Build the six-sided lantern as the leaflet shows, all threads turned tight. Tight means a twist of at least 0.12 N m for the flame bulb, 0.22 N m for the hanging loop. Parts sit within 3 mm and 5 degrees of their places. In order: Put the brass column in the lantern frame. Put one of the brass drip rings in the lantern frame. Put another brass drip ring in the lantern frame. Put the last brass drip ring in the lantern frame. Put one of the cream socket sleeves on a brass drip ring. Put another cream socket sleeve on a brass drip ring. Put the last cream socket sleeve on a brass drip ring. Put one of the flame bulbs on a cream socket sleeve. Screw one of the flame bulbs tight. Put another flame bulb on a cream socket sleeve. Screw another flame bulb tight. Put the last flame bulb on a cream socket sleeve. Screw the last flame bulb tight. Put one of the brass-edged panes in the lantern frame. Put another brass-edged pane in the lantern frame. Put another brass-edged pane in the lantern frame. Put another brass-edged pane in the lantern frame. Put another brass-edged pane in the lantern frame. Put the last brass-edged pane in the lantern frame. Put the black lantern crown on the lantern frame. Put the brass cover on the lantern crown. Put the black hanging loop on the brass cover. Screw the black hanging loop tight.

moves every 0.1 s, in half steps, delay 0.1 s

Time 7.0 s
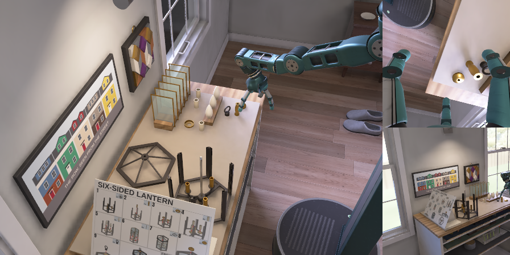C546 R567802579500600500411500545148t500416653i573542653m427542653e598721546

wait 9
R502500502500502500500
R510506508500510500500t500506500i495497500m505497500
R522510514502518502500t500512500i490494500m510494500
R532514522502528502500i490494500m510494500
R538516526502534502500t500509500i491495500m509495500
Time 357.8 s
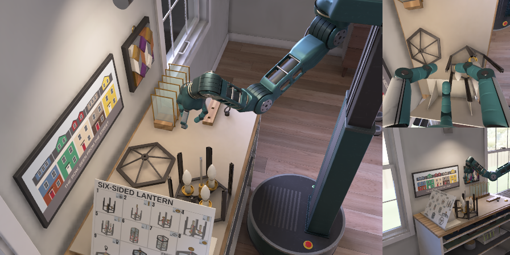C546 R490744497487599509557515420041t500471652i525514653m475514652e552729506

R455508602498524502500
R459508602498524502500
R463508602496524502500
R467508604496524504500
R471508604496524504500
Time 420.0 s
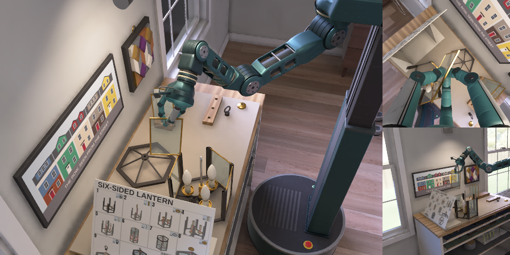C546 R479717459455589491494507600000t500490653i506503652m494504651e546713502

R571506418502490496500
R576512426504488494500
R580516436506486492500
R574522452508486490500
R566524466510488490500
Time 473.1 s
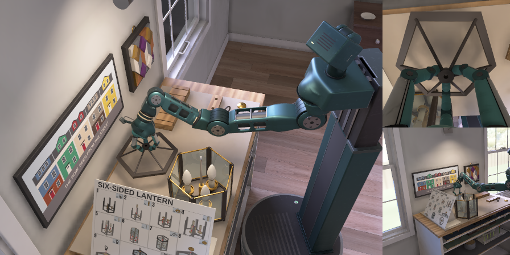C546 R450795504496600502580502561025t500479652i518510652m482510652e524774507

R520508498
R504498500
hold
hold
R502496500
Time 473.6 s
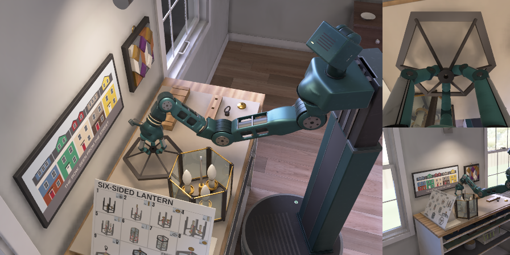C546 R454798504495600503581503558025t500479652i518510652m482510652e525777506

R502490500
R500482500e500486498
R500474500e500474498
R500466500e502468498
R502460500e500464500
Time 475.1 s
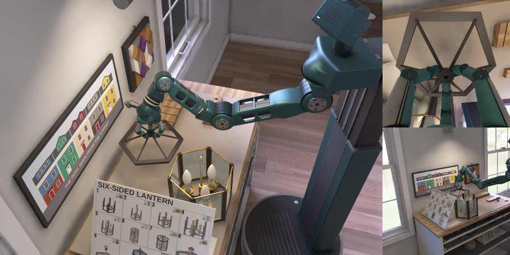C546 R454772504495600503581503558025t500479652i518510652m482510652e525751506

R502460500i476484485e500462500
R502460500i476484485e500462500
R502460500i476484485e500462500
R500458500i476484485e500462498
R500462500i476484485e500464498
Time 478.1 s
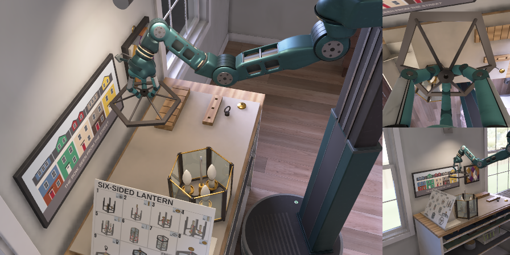C546 R454720504495600503581503558025t500479652i518510652m482510652e525700506

Rt501519491i477483485m522488487
R512500490t501519491i477483485m522488487
R528506472500498498500t501519491i477483484m522488487
R548512450500496496500t501519491i477483484m522488487
R566516434498494494500t501519491i477483484m522488487
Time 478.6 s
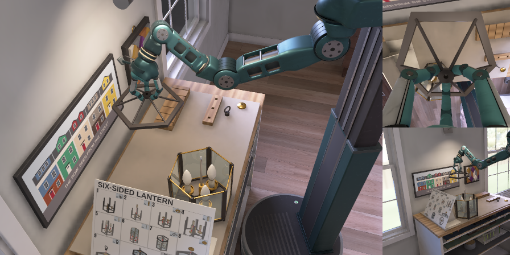C546 R459722498496600503581502559025t500479652i518510652m482510652e528706503

R576518426498492494500t501519491i477482484m522488487
R580518424498492496500t501519491i477482485m522489488
R578520426498494498500t501519491i477482485m521489488
R578522426498494498500t501519491i477482485m521489488
R578522426498494498500t501519491i477482484m521489487
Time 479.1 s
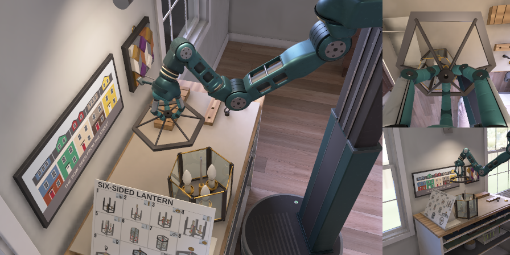C546 R479728478498600501577501564025t500479652i518510652m482510652e537721492

R580522426498494498500t501519491i477482484m521489487
R578526430500494498500t501519491i477482485m521489488
R574532436500494498500t501519491i477482485m521489488
R564536452500494498500t501519491i477482484m521489488
R548536468500496498500t501519491i477482484m521489488
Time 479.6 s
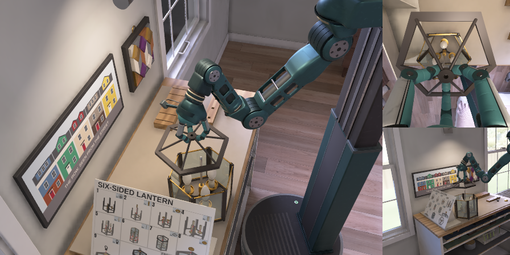C546 R499737460499600500573501569025t500479652i518510652m482510651e550732483

R530536482500498498500t501519491i477482484m521489488
R512534494t501519491i477482484m521489488
R502528500t501519491i477482484m521489488
R500522500t501519491i477482484m521489488
R500512500t501519491i477482484m521489488
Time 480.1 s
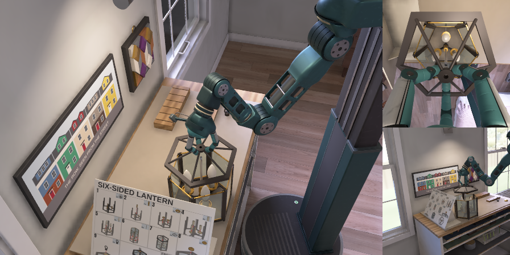C546 R503745457500600500572500569025t500479652i518510652m482510651e557737483

R500504500t501519491i477482484m521489488
Rt501519491i477482484m521489488
Rt501519491i477482484m521489488
Rt501519491i477482484m521489488
R502508502t501519491i477482484m521489488
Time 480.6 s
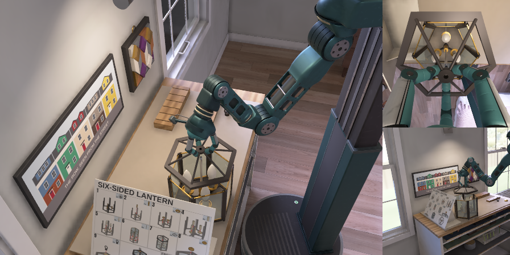C546 R503746457500600500572500569025t500479652i518510652m482510651e558738483

R502524502498498500500t501519491i477482484m521489489
R502532502t501519491i477482484m520489489
R502528500t501519491i477482484
R502520500t501519491i477482484m521489488
R500514500t501519491i477481484m521489488
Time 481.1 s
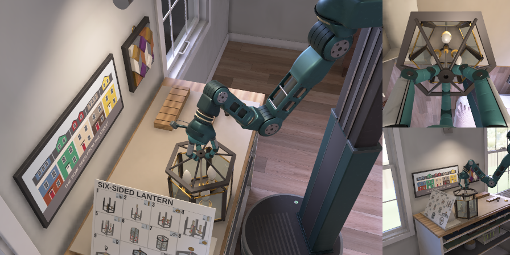C546 R503753458500600500572500570025t500479652i518510652m482510652e562741485

R500508500t501519491i477481484m521489488
Rt501519491i477481484m521489488
Rt501519491i477482484m521489488
Rt501519491i477481484m521489488
Rt501519491i477481484m521489488
R500508500t501519491i477481484m520489489
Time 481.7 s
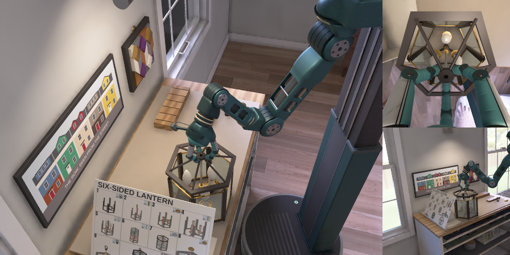C546 R503755458500600500572501570025t500479652i518510652m482510652e563741485

R500526500t501519491i477481484
R500536500500502498500t501519491i477481484
R502532500t501519491i477481484
R500520500t501519491i477481484m520489489
R500514500t501519491i477481484m520489489
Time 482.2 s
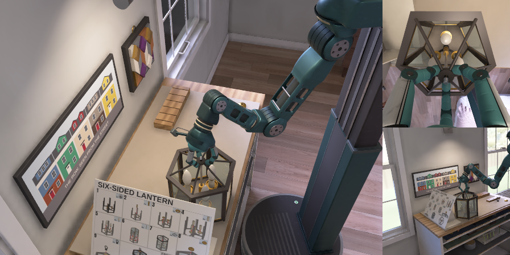C546 R503763457501600500572500569025t500479652i518510652m482510652e566743486

R502508500t501519491i477481484m520490489
Rt501519491i477481484m520490489
Rt501519490i477481484m520490488
Rt501519490i477481484m520490488
Rt501519491i477481484m520490489
R500498500t500510496i488490493m511495495
Rt500500501i499500500m500500501
Rt500499500i501500500m499500500
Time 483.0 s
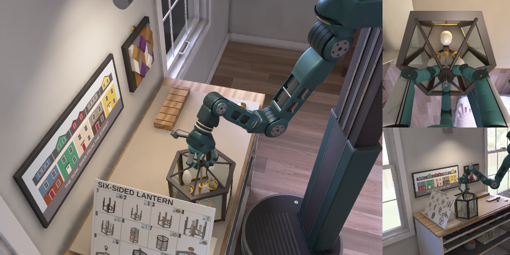C546 R503764457500600500572500569026t500478652i518510652m482510652e567743486

Rt500498500i501501500m499501500
Rt500498499i501501499m499501499
Rt500498499i502501499m498501499
Rt500493500i507504500m493504500
Rt500494500i507504500
Ri505503500
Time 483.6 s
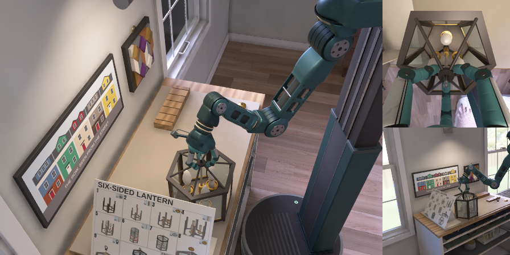C546 R503763457500600500572500569041t500471652i525514653m475514652e567743486

Rt500499500
R500488500
R500464500
R500442500
R500430500
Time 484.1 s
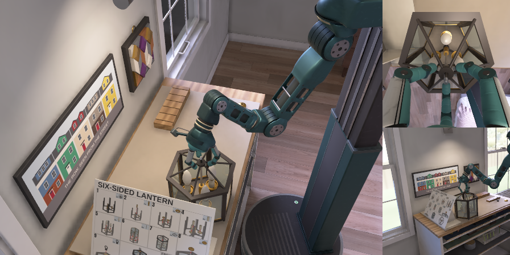C546 R503758457500600499572500569045t500470652i527515652m473515652e564741485

R500440502
R500470500
R500494500
hold
hold
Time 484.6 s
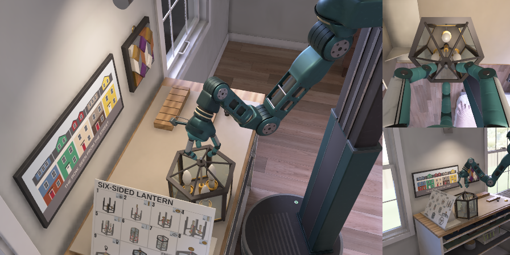C546 R503749457500600500572500569045t500470652i527515652m473515652e559739484

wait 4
Rt500497501i502501501m498501501
Rt500484505i513508504m487508504
Rt500468505i530517504m470517504
Rt500454500i540523500m460523500
Rt500464497i535520496m465520496
Rt500478496
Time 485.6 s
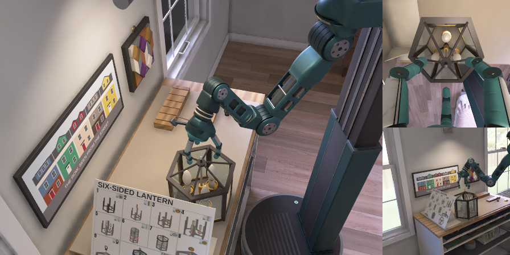C546 R503749457500600500572500569119t500431657i558534657m442534657e559739484

Rt500488497
hold
hold
R500508516500502500500t500504500i499499500m501499500
R500516536498506500500t500514500i494496500m506496500
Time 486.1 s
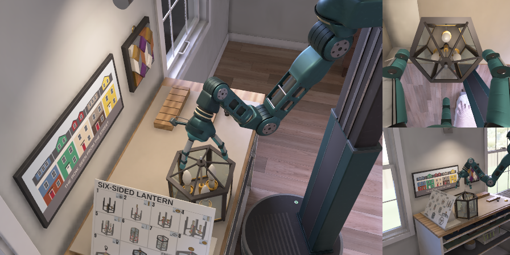C546 R503749458500600500572500569148t500414652i573542652m427542652e559739484

R502524556498510500500i489494500m510494500
R504528568496512502500t500510500i490494500m510494500
R506530570496512504500t500506500i490494500m509495500
R508524560498510504500t500505500i490494500m510495500
R506514534500506502500t500505500i490494500m510494500
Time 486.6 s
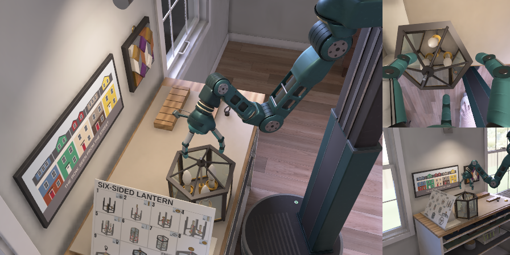C546 R504756474498600497579503562122t500430653i559534653m440535653e567744493

R502506510t500505500i490494500m509495500
Rt500507500i490494500m510494500
Rt500508500i490494500m510494500
Rt500508500i490494500m510494500
Rt500508499i490494495m510494497 B495500500
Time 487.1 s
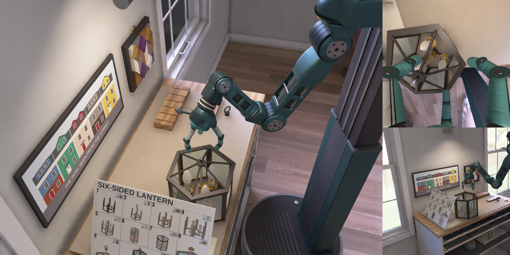C546 R505757476498600497580504560092t500440653i544526653m455526653e568745494

Rt500508499i490494491m510494492 B482500500
Rt500509500i490494487m510494489 B466500500
R510494500500500502500t500510499i496497493m509495486 B454500500
Rt500512494i496498494m504498494 B446500500
Rt500512489i497498495m503498494 B443500501
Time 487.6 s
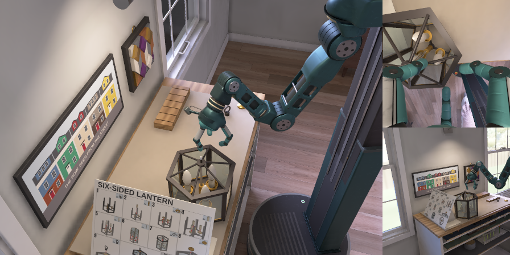C546 R519757478498600497580503560061t500454652i531518641m470517640e587745496

Rt500511487m501499498 B446500501
Rt500508494i497498498m504498497 B455500500
Rt500498502i500500499m500500499 B467500500
Rt500499500 B483500500
R492504500t500502497i499499499m501499500 B495500496
